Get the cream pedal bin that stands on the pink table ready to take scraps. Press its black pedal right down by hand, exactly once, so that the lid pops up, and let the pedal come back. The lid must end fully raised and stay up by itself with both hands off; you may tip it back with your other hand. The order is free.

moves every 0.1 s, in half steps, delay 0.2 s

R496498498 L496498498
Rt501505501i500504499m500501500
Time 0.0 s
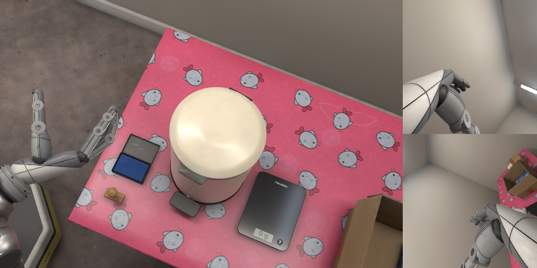C571 R457682326519483597596525485104t509490633i525612635m507613635r489613631e418762245 L352676461592483466472530409104t509510633i525388635m507387635r489387631e255770441

Rt504527505i501516493m500510499r500504499
Rt511565500i503531482m499525495r498513496
Rt517592479i504536474m499537487r495532484
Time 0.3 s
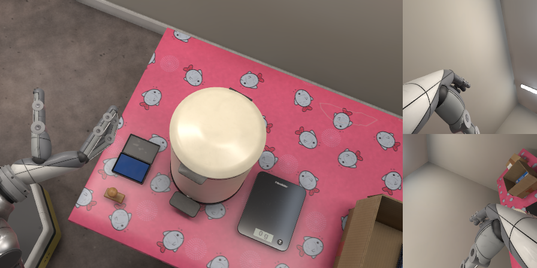C571 R456682326519483597596525485104t509494634i525614634m507613635r489613631e418762245 L352676461592483466472530409104t509510633i525388635m507387635r489387631e255770441

Rt517584465i503525479m498539478r494532482
Rt511551469i501511489m499521485r495527479
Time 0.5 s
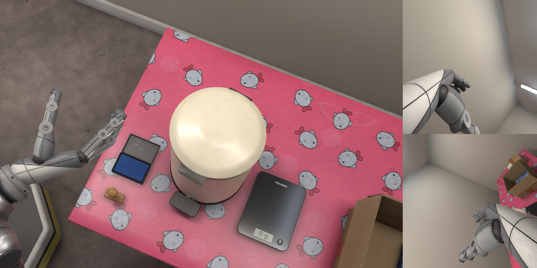C571 R456682326519483597596525485083t516534638i527636623m506632633r487623629e418762245 L352676461592483466472530409104t509510633i525388635m507387635r489387631e255770441

Rt504518485i500505494m499510491r497510491
Rt501504496i499501499m500502498
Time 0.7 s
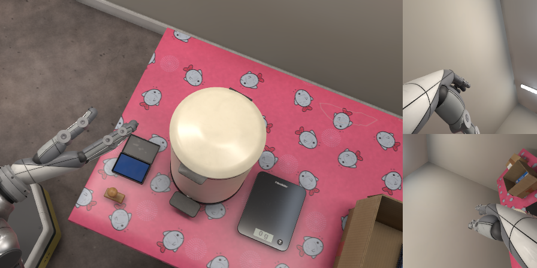C571 R457682326519483597596525485047t527591614i529650610m505658618r483647615e418762245 L352676461592483466472530409104t509510633i525388635m507387635r489387631e255770441

Rt499494501i493478517m499479514r500487511
Rt497479497i490441529m499420518r503444522
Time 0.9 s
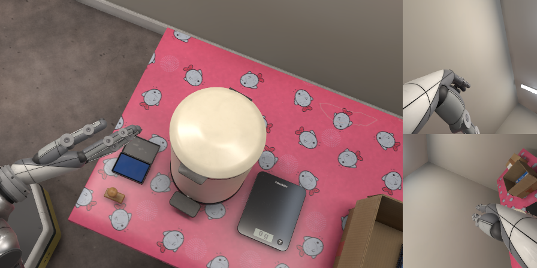C571 R457682326519483597596525485039t529601605i528651610m505662614r481654608e418762245 L352676460592483466472530409104t509510633i525388635m507387635r489387631e255770441

Rt495459488i492413523m501393481r506402497
Rt494456484i497432508m503417450r507410454
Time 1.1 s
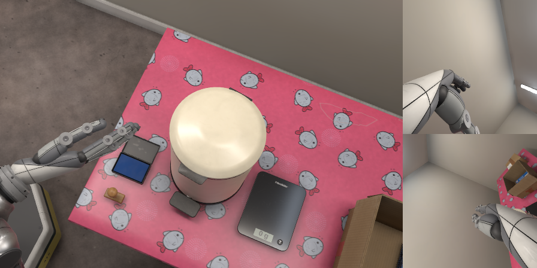C571 R456682326519483597596525485028t529598605i524639621m504647625r482645616e418762245 L352676460592483466472530409104t509510633i525388635m507387635r489387631e255770441

Ri501456497m502466452r506451447
Rt499490489r502489468
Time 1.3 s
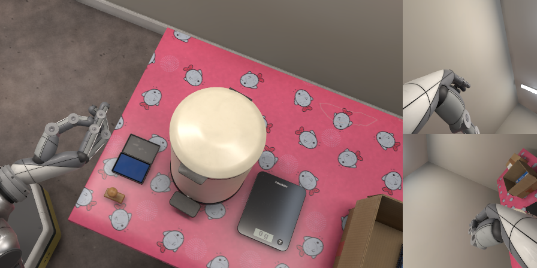C571 R456682326519483597596525485000t524568604i517584639m505562616r485570621e418762245 L352676461592483466472530409104t509510633i525388635m507387635r489387631e255770441

Rt500497496i500493498m500500494
Rt500499498i500498499r500500494
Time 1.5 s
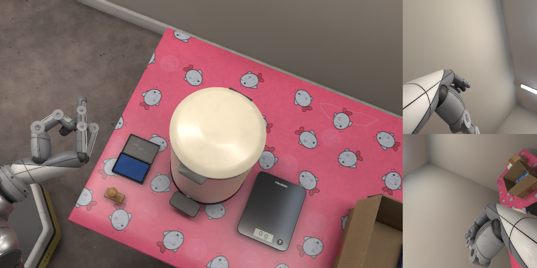C571 R456682326519483597596525485000t522551592i518556636m506547584r489544579e418762245 L352676461592483466472530409104t509510633i525388635m507387635r489387631e255770441

R499516501496502496500t500499498i500499500
R503546506490506490500
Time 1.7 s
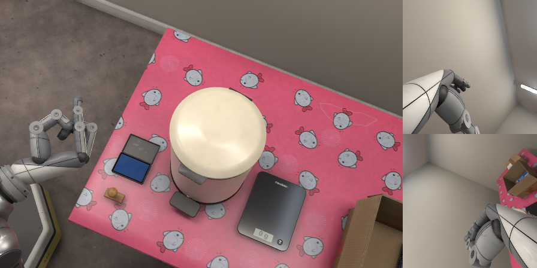C571 R456682326519483597596525485000t522548591i518553635m506547581r489543575e418762245 L352676460592483466472530409104t509510633i525388635m507387635r489387631e255770441

R510572507485508484500t500500498
R515588505482508481500t500500497
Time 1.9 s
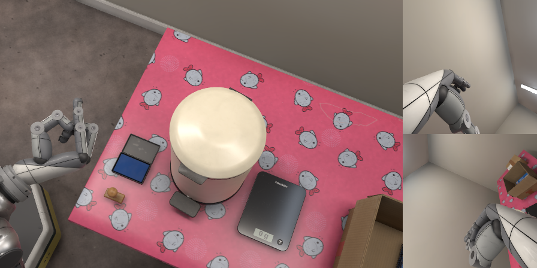C571 R457685326520485597596522483000t522547590i519551634m506547580r489543571e417763245 L352676461592483466472530409104t509510633i525388635m507387635r489387631e255770441

R517596500478510480500
R516598496474512481500
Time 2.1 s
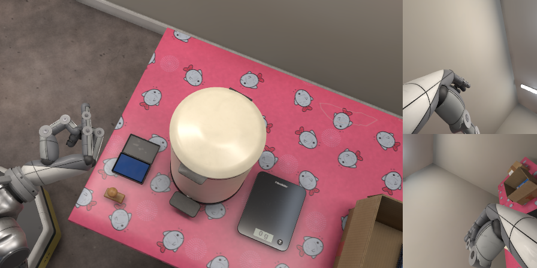C571 R459694327522490597597515479000t522548589i519552635m506547580r489543571e412770246 L352676461592483466472530409104t509510633i525388635m507387635r489387631e255770441

R516598491472512482500
R517596486472512482500
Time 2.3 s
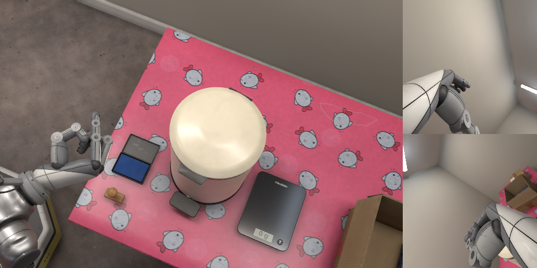C571 R461705327526496597597505474000t522548587i519552635m506547580r489543571e404779247 L352676461592483466472530409104t509510633i525388635m507387635r489387631e255770441

R519596485471512484500
R520596484469510482500
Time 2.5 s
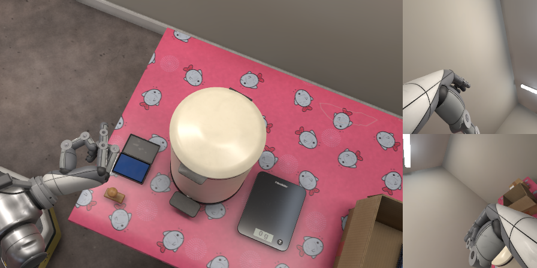C571 R464716326530504595595495470000t522548587i519552635m506547580r489543571e395786247 L352676461592483466472530409104t509510633i525388635m507387635r489387631e255770441

R522590482468510484500
R520586481468510486500
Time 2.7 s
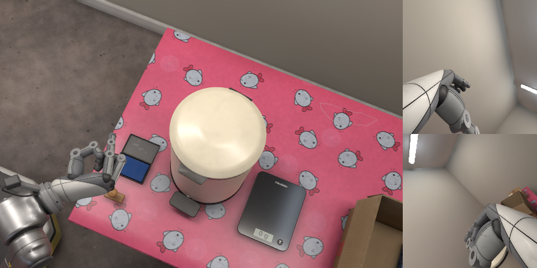C571 R466727325535513593593485467000t522548587i519552635m506547580r489543571e385790248 L352676461592483466472530409104t509510633i525388635m507387635r489387631e255770441

R520584481468508486500
R520584478468506486500
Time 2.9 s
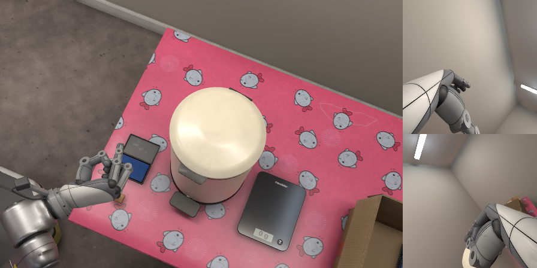C571 R469738323539521590591476466000t522548587i519552635m506547580r489543571e377792247 L352676461592483466472530409104t509510633i525388635m507387635r489387631e255770441

R522584477465506486500
R523586478465506486500
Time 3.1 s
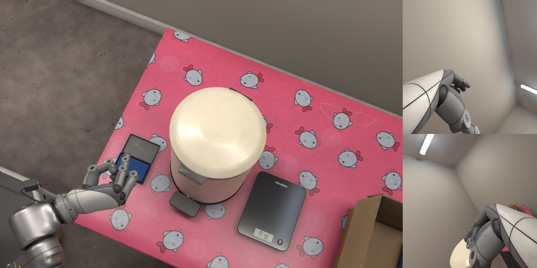C571 R472748321543530585588467467000t522548587i519552635m506547580r489543571e372792245 L352676461592483466472530409104t509510633i525388635m507387635r489387631e255770441

R523584478466504488500
R523582478466502488500
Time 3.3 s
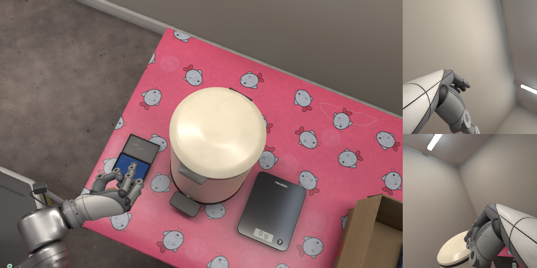C571 R475757318547538580586458470000t522548587i519552635m506547580r489543571e367791243 L352676460592483466472530409104t509510633i525388635m507387635r489387631e255770441

R523582478466502488500
R525584477465502489500
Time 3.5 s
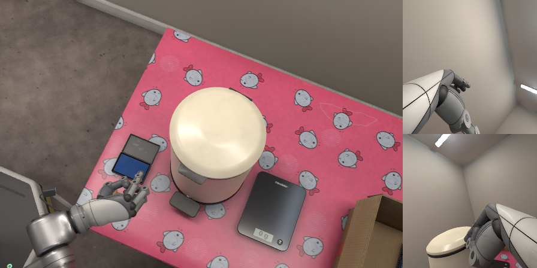C571 R478767316550546574583450475000t522548587i519552635m506547580r489543571e365788240 L352676461592483466472530409104t509510633i525388635m507387635r489387631e255770441

R526586478465500489500
R526588481465498489500
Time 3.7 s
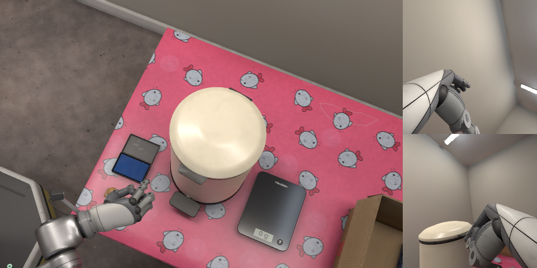C571 R481777313552552567580443482000t522548587i519552635m506547580r489543571e365785237 L352676460592483466472530409104t509510633i525388635m507387635r489387631e255770441

R527590482465498489500
R529590481465496489500
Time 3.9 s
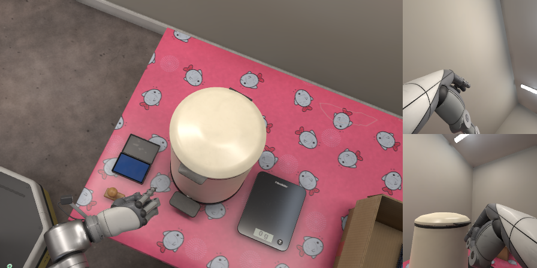C571 R484787311555558560578438490000t522548587i519552635m506548580r489543571e366783235 L352676461592483466472530409104t509510633i525388635m507387635r489387631e255770441

R529590484465494489500
R530592488465494489500
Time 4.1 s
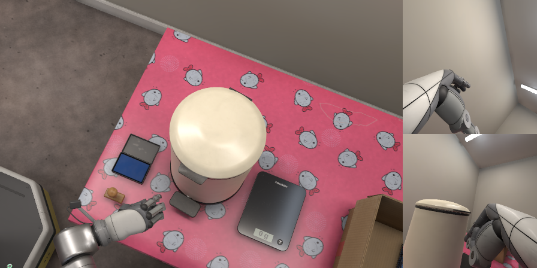C571 R488797309557563553575434499000t522548587i519552635m506548580r489543571e369781233 L352676460592483466472530409104t509510633i525388635m507387635r489387631e255770441

R531594495468494489500
R531594498469492491500
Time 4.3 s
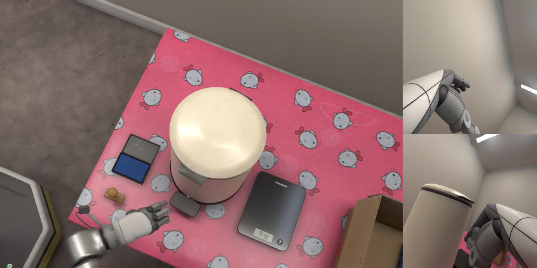C571 R491808307558567546572431510000t522548587i519552635m506547580r489543571e373779232 L352676460592483466472530409104t509510633i525388635m507387635r489387631e255770441

R525580504472494491500
R521562508478496494500
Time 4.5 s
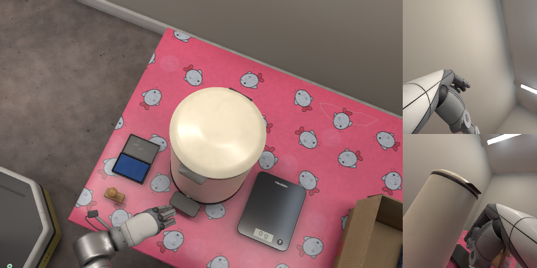C571 R495819307560569539568429520000t522548587i519552635m506548580r489543571e378779234 L352676460592483466472530409104t509510633i525388635m507387635r489387631e255770441

R511538506486498497500
R503512503
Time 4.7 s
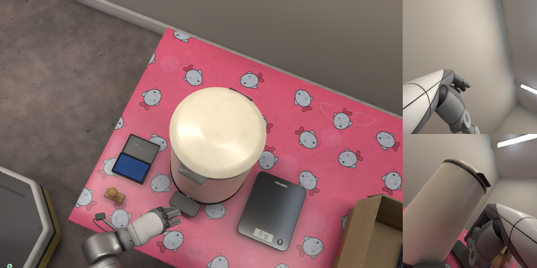C571 R498828307562571534565429529000t522548587i519552635m506548580r489543571e382781237 L352676461592483466472530409104t509510633i525388635m507387635r489387631e255770441

hold
hold
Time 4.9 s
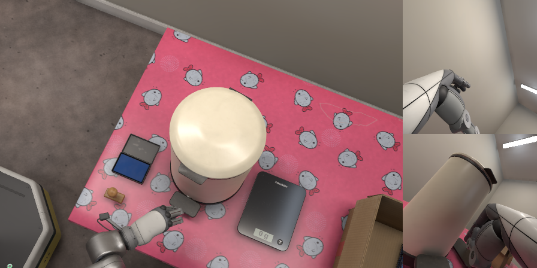C571 R500831308563571531564430532000t522548587i519552635m506548580r489543571e385782239 L352676461592483466472530409104t509510633i525388635m507387635r489387631e255770441

hold
hold
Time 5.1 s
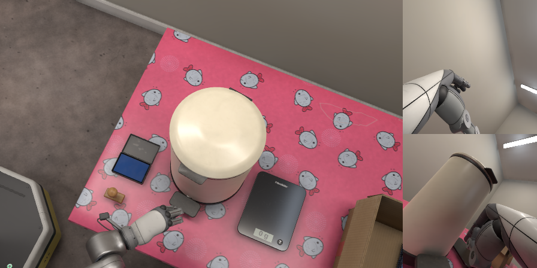C571 R500831308562572531564430532000t522548587i519552635m506548580r489543571e385782239 L352676460592483466472530409104t509510633i525388635m507387635r489387631e255770441

hold
R496496498
hold
R496496498
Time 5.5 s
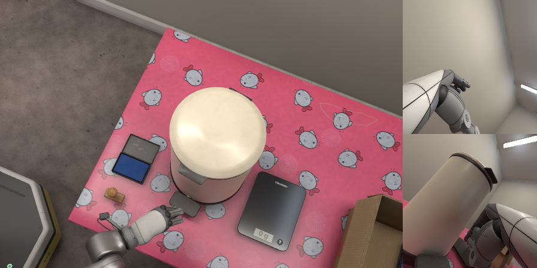C571 R500831308562572531564430532000t522548587i519552635m506548580r489543571e385782239 L352676461592483466472530409104t509510633i525388635m507387635r489387631e255770441

hold
hold
R505522511499500501500
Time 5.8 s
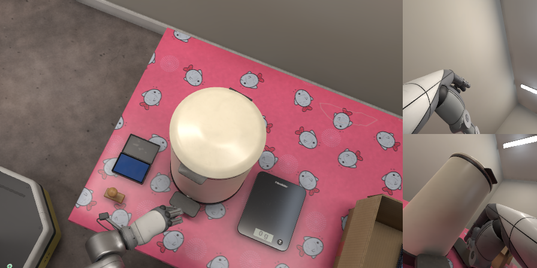C571 R499831307562572531564430532000t522548587i519552635m506548580r489543571e385782239 L352676460592483466472530409104t509510633i525388635m507387635r489387631e255770441

R515548524497500506500
R522566532496500507500
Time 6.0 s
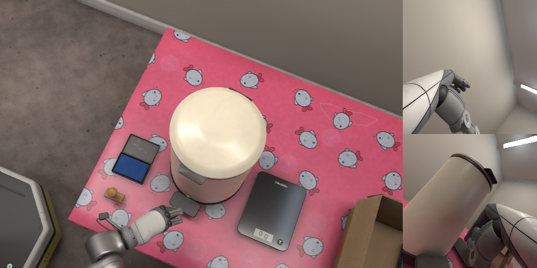C571 R500831308562572531564430532000t522548587i519552635m506548580r489543571e384782239 L352676460592483466472530409104t509510633i525388635m507387635r489387631e255770441

R519572532497500506500
R513566526497500506500
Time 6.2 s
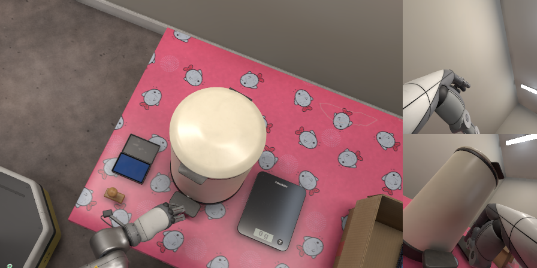C571 R502838311561574530566432533000t522548587i519552635m506548580r489543571e387785242 L352676460592483466472530409104t509510633i525388635m507387635r489387631e255770441

R508554517
R503546509e523512528
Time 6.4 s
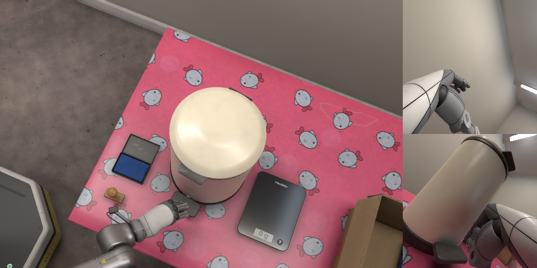C571 R504847315559575530567434534000t522548587i519552635m506548580r489543571e391787247 L352676461592483466472530409104t509510633i525388635m507387635r489387631e255770441

R500540503499502501500
R499536499
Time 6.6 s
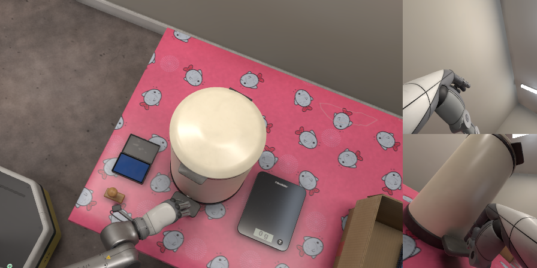C571 R505852316558576529568435534000t522548587i519552635m506548580r489543571e394789251 L352676461592483466472530409104t509510633i525388635m507387635r489387631e255770441

R496542498i500499500
R500552500i500498499e522506523
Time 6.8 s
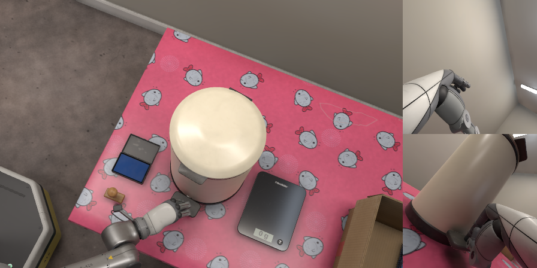C571 R505855316559576529568435534000t522548587i518553635m506548580r489543571e396790253 L351676460592483466472530409104t509510633i525388635m507387635r489387631e255770441

R506554500e523504525
R506546500498500504500i501494498e516506520
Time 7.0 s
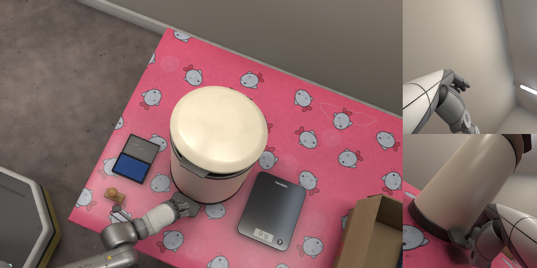C571 R504857316559575529567434534000t522548587i518557636m506548580r489543571e396791255 L350676460592482466472530409104t509510633i525388635m507387635r489387631e256770441

Ri501494498e508506514
Ri501494498
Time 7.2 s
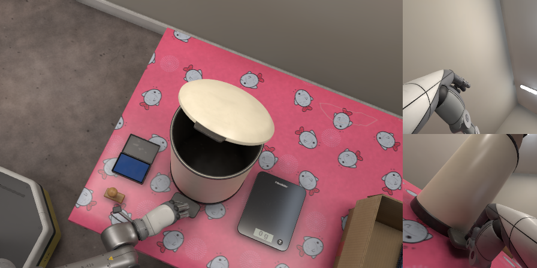C571 R504860316559575529567434533000t522548587i518555635m506548580r489543571e398791256 L350676461592483466472530409104t509510633i525388635m507387635r489387631e255770441

R501514499
R499510499
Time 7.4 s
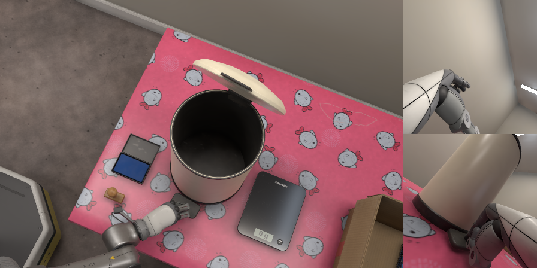C571 R505862316559576529568435534000t522548587i518553635m506548580r489543571e399791257 L352676461592483466472530409104t509510633i525388635m507387635r489387631e255770441

R499490499
R499466499
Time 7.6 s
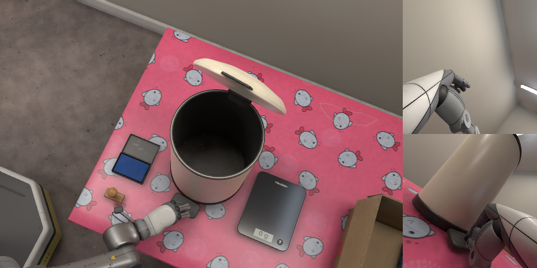C571 R505862316558576529568435534000t522547587i518553635m506548580r489543571e399791257 L351676461592483466472530409104t509510633i525388635m507387635r489387631e255770441

R499440499500498497500
R496420496503498494500i500499500
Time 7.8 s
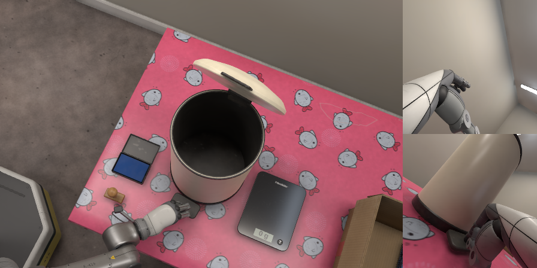C571 R505861316558577529569436534000t522547587i519549633m506548580r489543571e398791257 L352676461592483466472530409104t509510633i525388635m507387635r489387631e255770441

R490410490508494485500
R489406488513488476500i500501501
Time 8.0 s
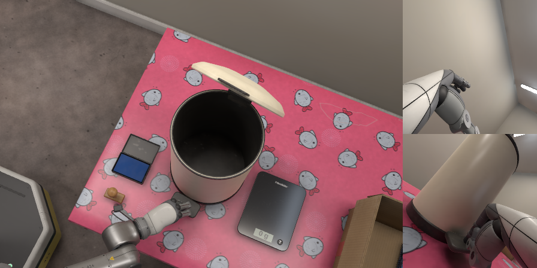C571 R505854316558576529568435534000t522547587i519548633m506548580r489543571e397790253 L353676461592483466472530409104t509510633i525388635m507387635r489387631e256770441

R493408490516484471500i499504501
R496408493519482468500
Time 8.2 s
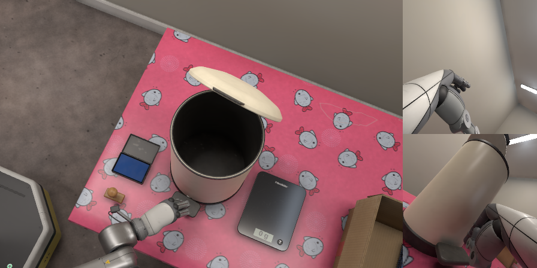C571 R504844315562571533562430534000t522547587i519548633m506548580r489543571e394787249 L352676460592483466472530409104t509510633i525388635m507387635r489387631e255770441

R497410494521482469500i500502501
R499414496522482471500
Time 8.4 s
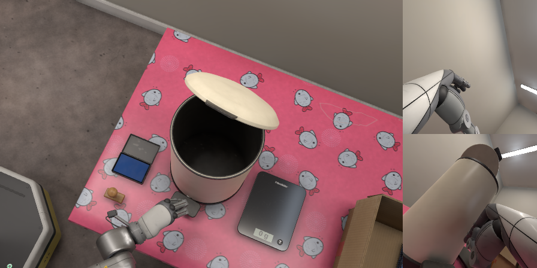C571 R504833315567562541552421533000t522547587i519549634m506548580r489543571e394783245 L352676460592483466472530409104t509510633i525388635m507387635r489387631e255770441

R497416497522482471500
R499416499522482471500i499502501
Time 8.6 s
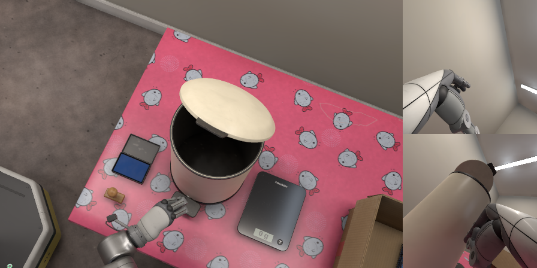C571 R504824315570551550542414530000t522547587i519549634m506548580r489543571e395780242 L352676460592483466472530409104t509510633i525388635m507387635r489387631e255770441

R503416503523482472500e534482504
R507414507525482474500
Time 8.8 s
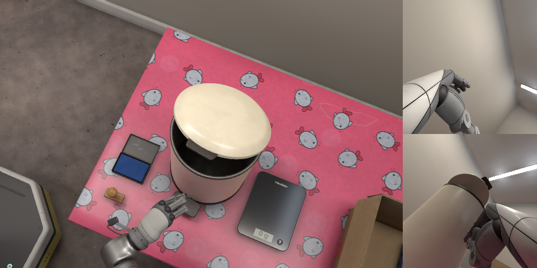C571 R504814315572539558531408525000t522547587i519550634m506548580r489543571e396778241 L352676461592483466472530409104t509510633i525388635m507387635r489387631e255770441

R510412513523484475500
R511410517522486477500
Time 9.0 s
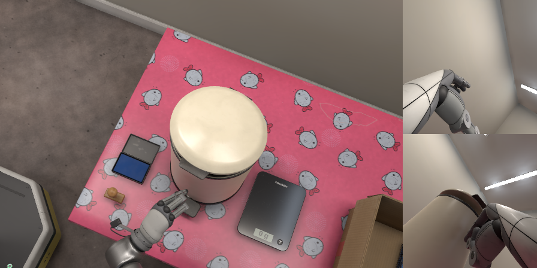C571 R505805315571527565520404519000t522547587i519552634m506548580r489543571e399776241 L352676460592483466472530409104t509510633i525388635m507387635r489387631e255770441

R507418513516490485500
R501432507509496492500
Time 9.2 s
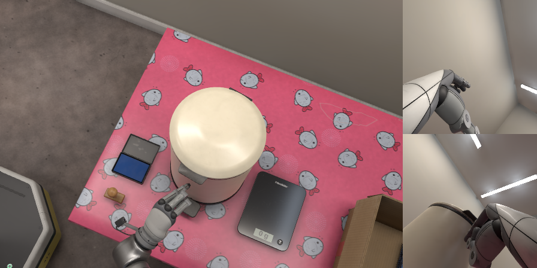C571 R506795317569516571511401511000t522547587i519552635m506548580r489543571e403775242 L352676461592483466472530409104t509510633i525388635m507387635r489387631e255770441

R498438504
R500436503503500497500
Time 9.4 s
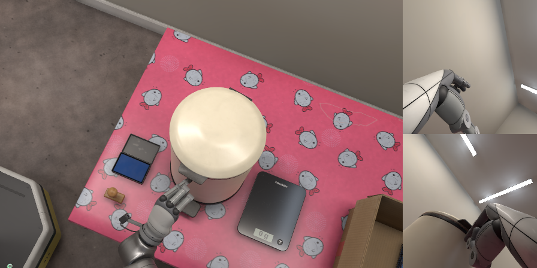C571 R507787319567509573506400507000t522547587i519552635m506548580r489543571e405774243 L352676461592483466472530409104t509510633i525388635m507387635r489387631e255770441

R503428509501500499500i500499500
R507416516500500500500
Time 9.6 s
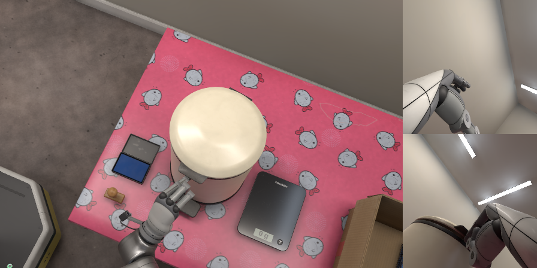C571 R507780319567508574505400506000t522547587i519550634m506548580r489543571e405771241 L352676460592483466472530409104t509510633i525388635m507387635r489387631e255770441

R513406526497500503500i500502501
R517400536494500505500
